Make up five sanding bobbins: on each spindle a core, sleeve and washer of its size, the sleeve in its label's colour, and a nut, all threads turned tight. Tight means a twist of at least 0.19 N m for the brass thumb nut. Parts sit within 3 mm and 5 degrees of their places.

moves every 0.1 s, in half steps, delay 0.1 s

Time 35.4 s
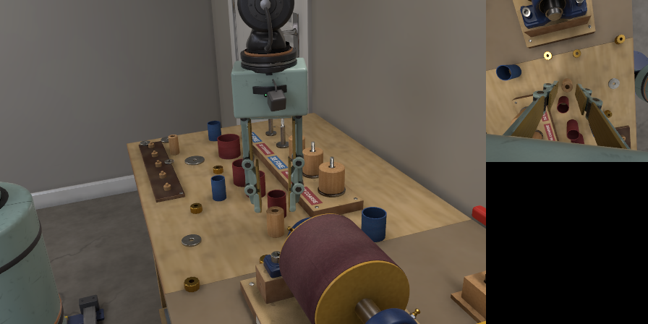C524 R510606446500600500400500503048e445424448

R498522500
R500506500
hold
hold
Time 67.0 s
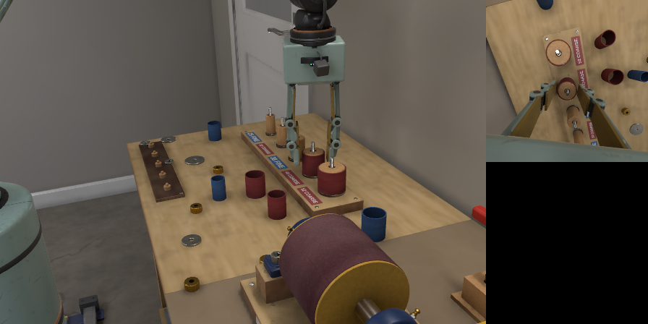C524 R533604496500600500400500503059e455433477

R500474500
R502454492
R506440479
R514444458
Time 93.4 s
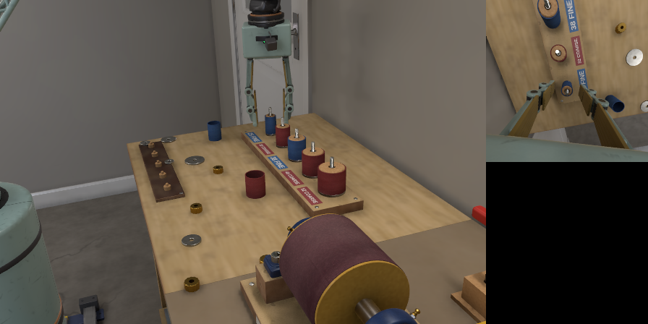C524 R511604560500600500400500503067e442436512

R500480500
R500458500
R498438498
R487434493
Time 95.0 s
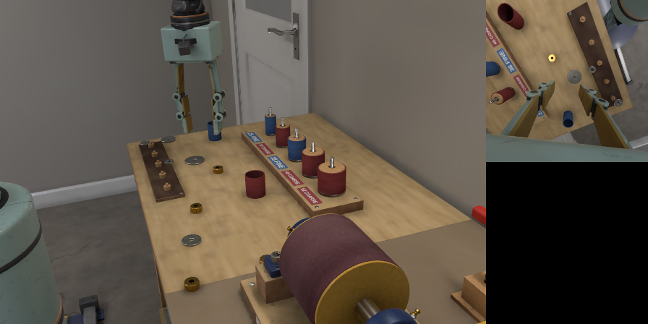C524 R466599536501600501404501528067e414415497

R474508487497502504500
R489504494
hold
hold
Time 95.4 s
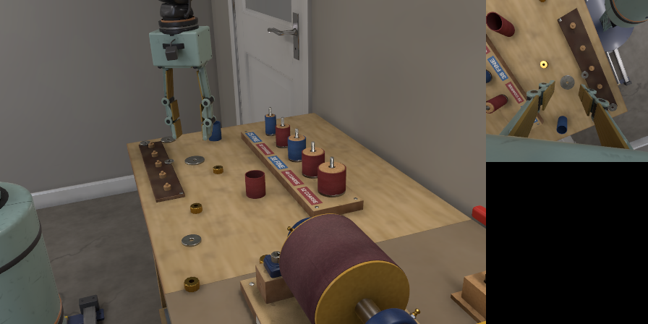C524 R462601534500600500404500529067e414415496

hold
hold
hold
R498516500
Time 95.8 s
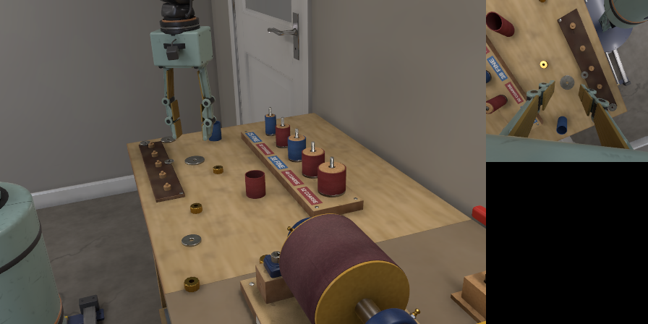C524 R462601534500600500404500529067e414415497

R498534500
R500550502
R500554502
R500552500
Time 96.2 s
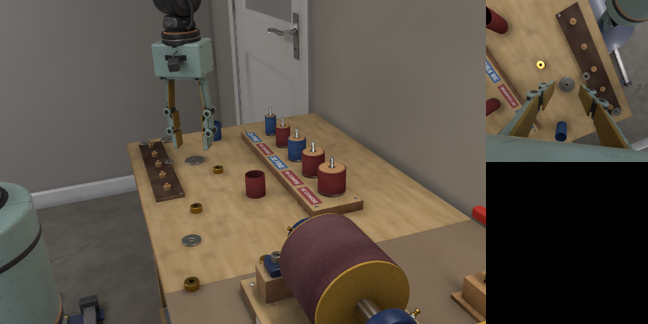C524 R462610534500600500404500529067e421420502

R500540500
R500522500
R500512500
hold
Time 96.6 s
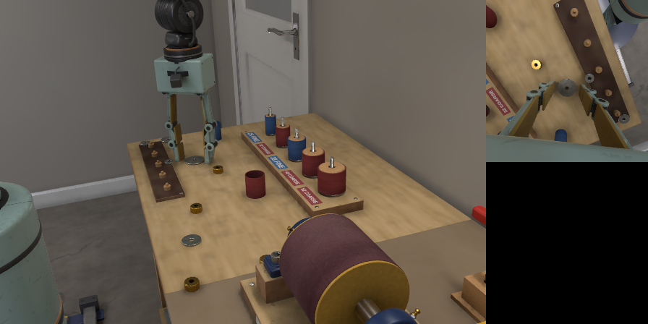C524 R462617534500600500404500529067e426423506

R500502500
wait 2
R500502500500500500490
R500502500500500500490
R500502500500500500490
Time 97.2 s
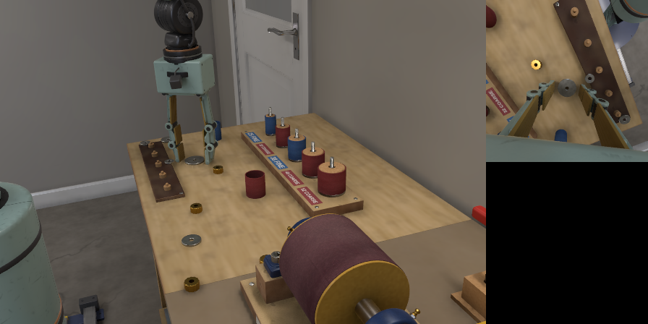C524 R462617534500600500404500529067e425423506

R500502500500500500481
hold
hold
hold
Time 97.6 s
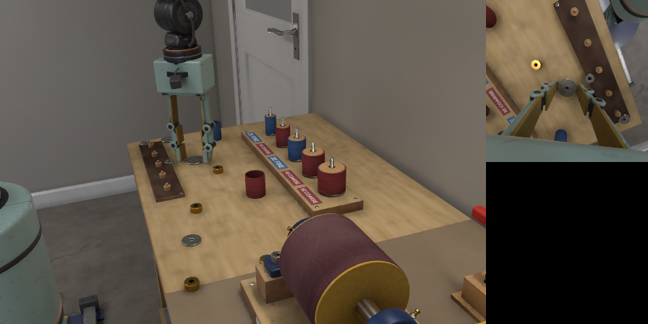C524 R462616534500600500404500529050e425423506

hold
R500492500
R500474500500500500494
R505454495
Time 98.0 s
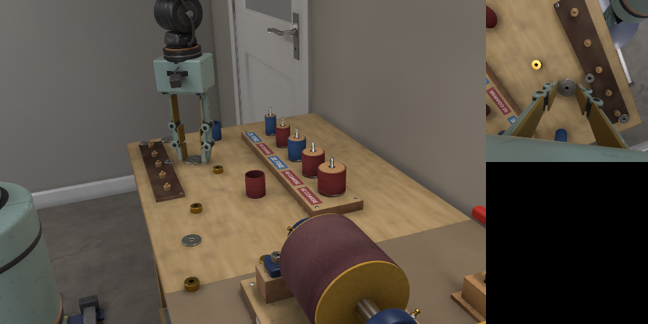C524 R462614534500600500404500529050e423422504

R514440489
R534442472
R558456454
R574474443
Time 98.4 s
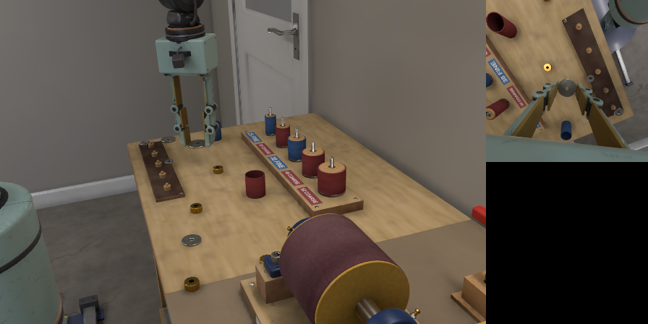C524 R469602528500600501404500529050e419416494

R580482438
R580484438
R581486439
R580486438
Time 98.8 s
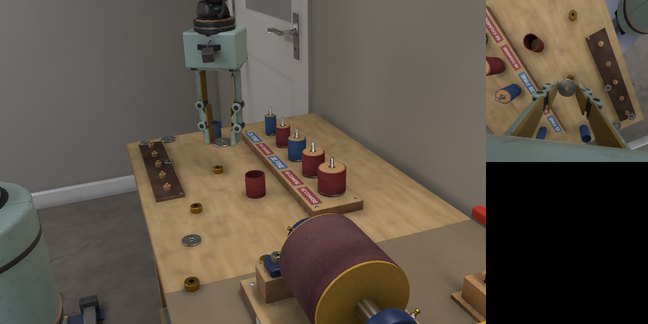C524 R487598515499600502404498529050e426417485

R580488436
R580486436
R580486438
R580486438
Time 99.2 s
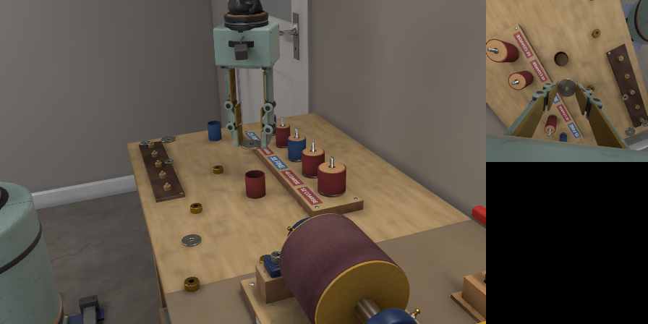C524 R504595502499600501404498529050e433420477

R581488439
R580486438
R580486438
R580488436
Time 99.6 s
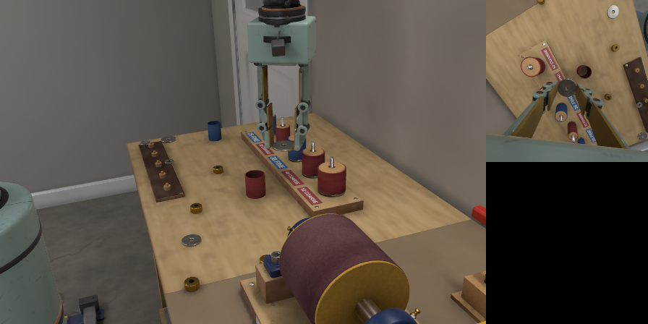C524 R521591489499600501404498529050e441423470

R581490439
R572492445
R558498454
R541504467
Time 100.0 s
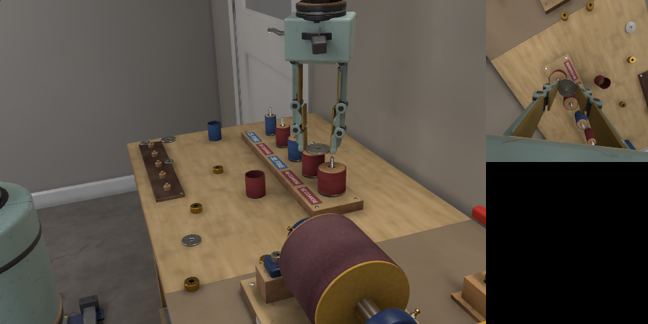C524 R537590477498600501404498529050e449428465

R524504482
R509504494
hold
R502500500
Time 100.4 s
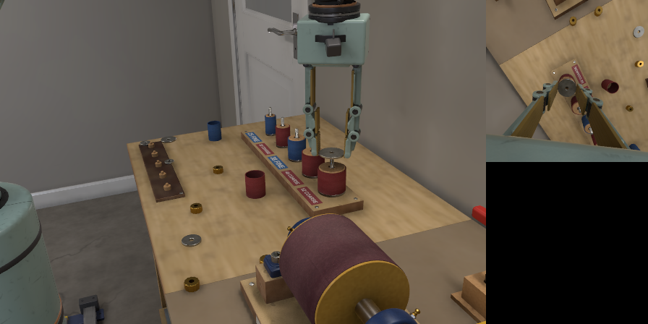C524 R540590475500600500404500529050e451429464

hold
hold
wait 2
R500504500
R500508500
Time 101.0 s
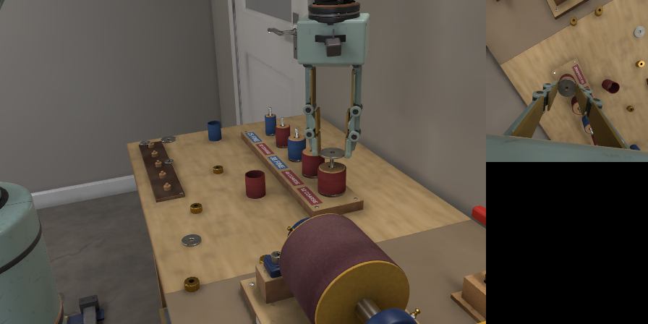C524 R540590475500600500404500529050e451429464

R500512500
R498510500
R498510500
R500510500
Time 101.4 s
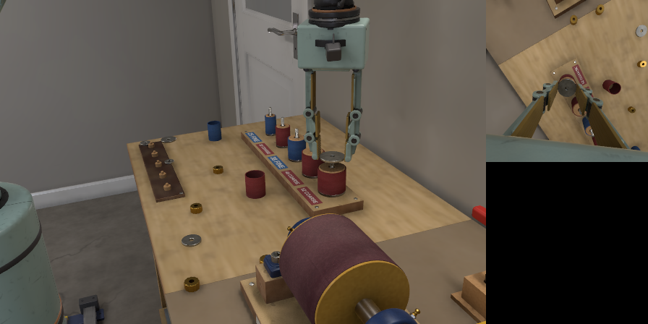C524 R540593475500600500404500529050e452430464

R500510500
R500510500
R500510500
R500510500
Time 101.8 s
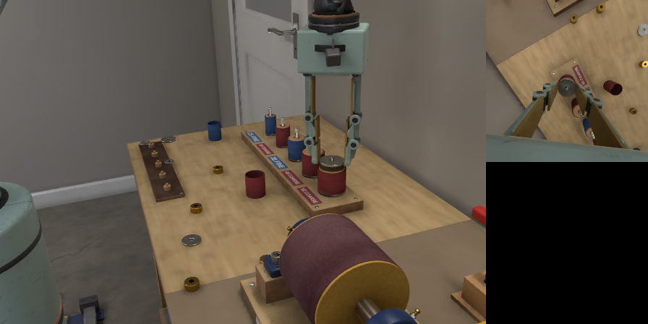C524 R540595475500600500404500529050e454431464

R500510500
R500510500
hold
hold
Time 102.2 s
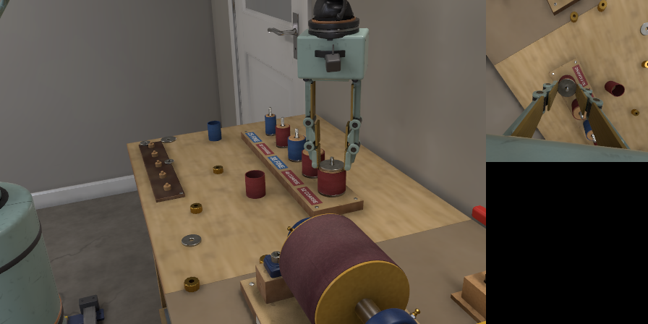C524 R540597475500600500404500529050e455432464

hold
R500500500500500500511
hold
hold
hold
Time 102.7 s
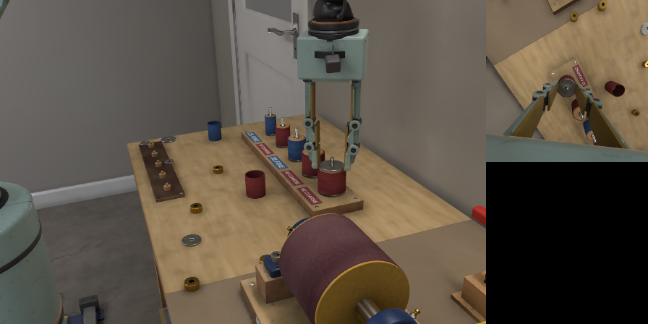C524 R540597475500600500404500529059e455432464

hold
hold
R500490500
R500472502
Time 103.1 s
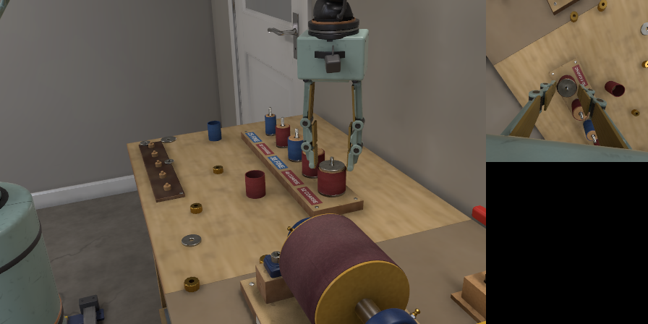C524 R540597475500600500404500529061e454431464

R487458514
R467460534
R447472553
R434490564
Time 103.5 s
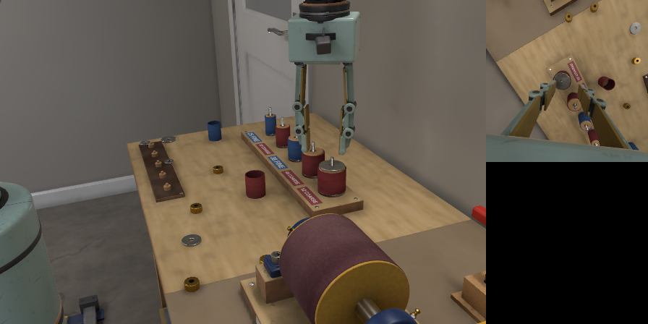C524 R533589481501600500404501529061e446425467

R429502572
R426504573
R426506573
R426508573
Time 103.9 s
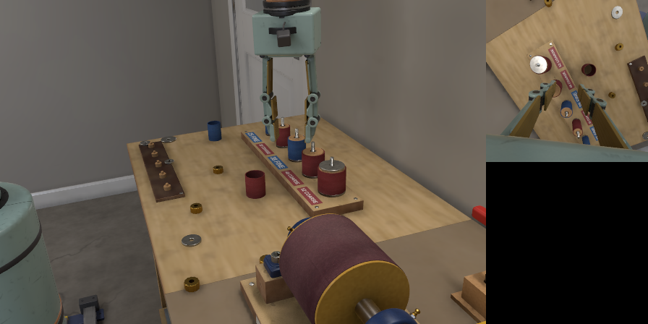C524 R517589497501600499404502529061e436421475

R427510571
R427510571
R428512573
R428510573
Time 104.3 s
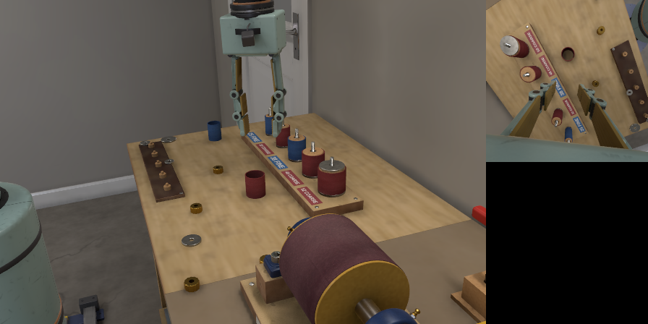C524 R501592513502600499404502529061e428418483

R426510573
R427510571
R426512573
R428512573
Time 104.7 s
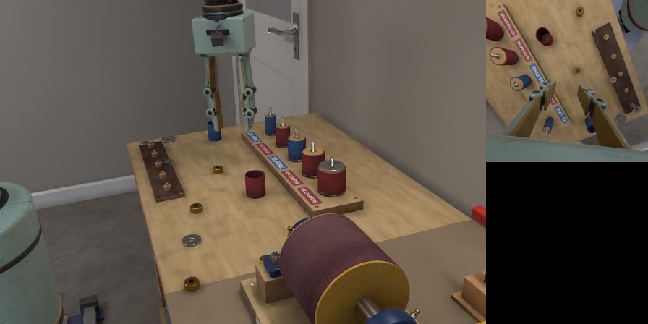C524 R484594529502600499404502529061e421417492

R428512573
R426510573
R426510573
R428510573
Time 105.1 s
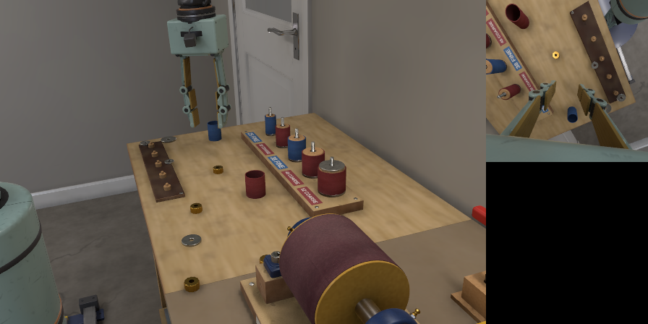C524 R468596544502600498404502529061e414416501

R428512573
R428512573
R429512572
R427510571
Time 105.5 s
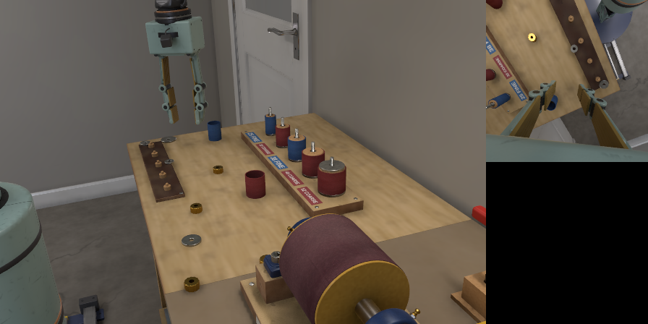C524 R452599560502600498404502529061e407417510

R434510566
R446508557
R464508540
R479504522
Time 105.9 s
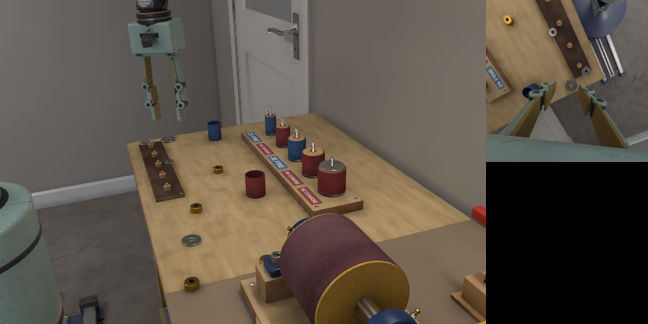C524 R440600572502600499404502529061e401419518

R492502511
hold
hold
R500500500
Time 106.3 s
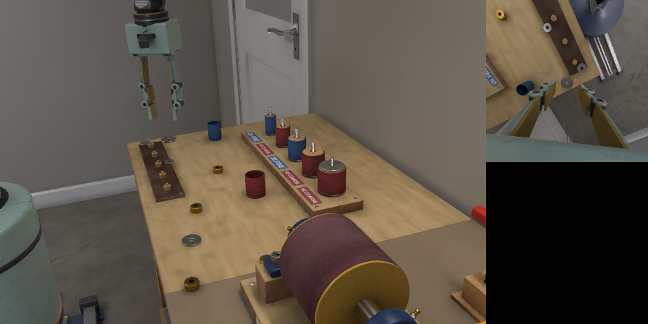C524 R439601573500600500404500529061e401419518

hold
hold
R500516500
R500534500
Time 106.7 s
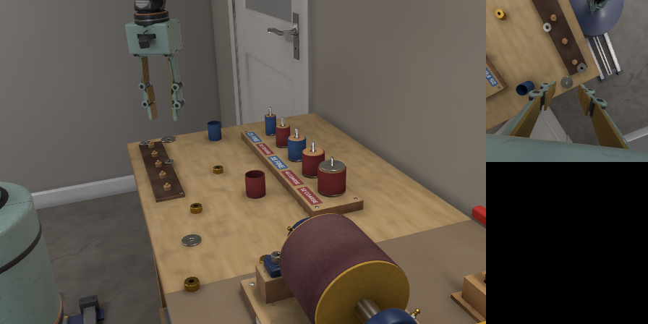C524 R439602573500600500404500529061e402419519

R500550502
R500556500
R500552500
R500540500
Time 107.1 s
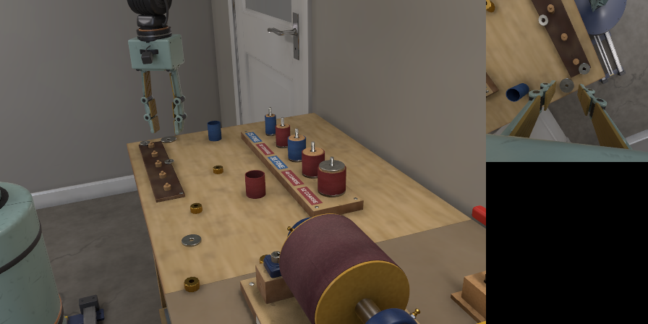C524 R439613573500600500404500529061e407425527

R500522502
R500512500
R500504500
hold
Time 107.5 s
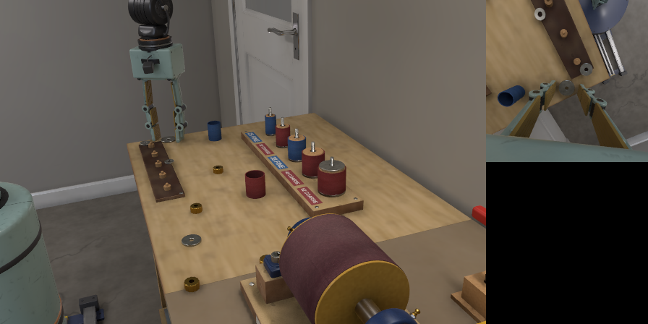C524 R439617573500600500404500529061e408427529

hold
R500502500500500500490
R500502500500500500490
R500502500500500500490
R500502500500500500490
R500502500500500500487
